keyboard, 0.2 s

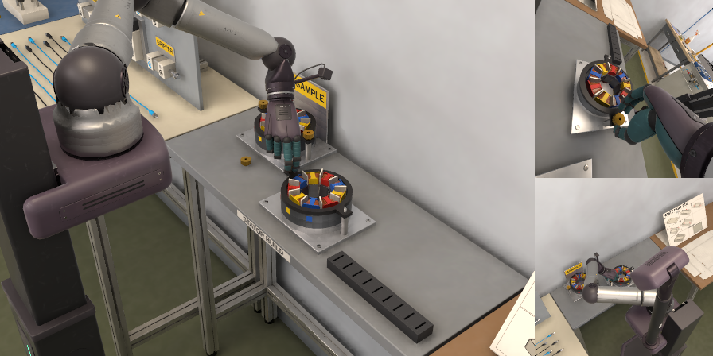R 31 859 1260, 0 100 1, 7 1 -100, 32, tips 15 23 124, 23 71 126, 6 70 125, -10 40 66, -22 40 59. Base. Camera 1806, -1 58 81, 100 2 0

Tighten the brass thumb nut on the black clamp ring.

> f1 w1 q25 little 1 -1 0
